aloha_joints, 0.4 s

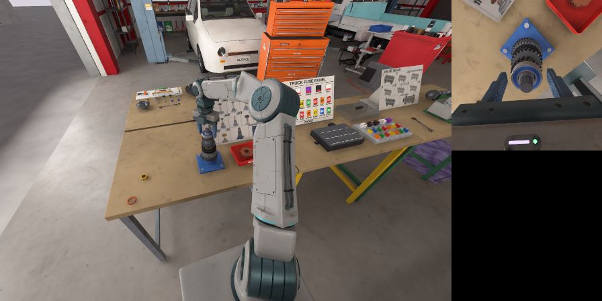R joints 28 43 46 79 -31 71 -116, 647 -7 210, 0 1 -100, -70 -72 -1, 68. Torso joints 547. Camera 1 123 723, 68 -23 -69, -33 -95 0
[0.493, 0.753, 0.806, 1.379, -0.544, 1.234, -2.016, 0.62, 0.547]

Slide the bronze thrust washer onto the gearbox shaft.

[0.490, 0.679, 0.833, 1.456, -0.511, 1.228, -1.976, 0.62, 0.547]
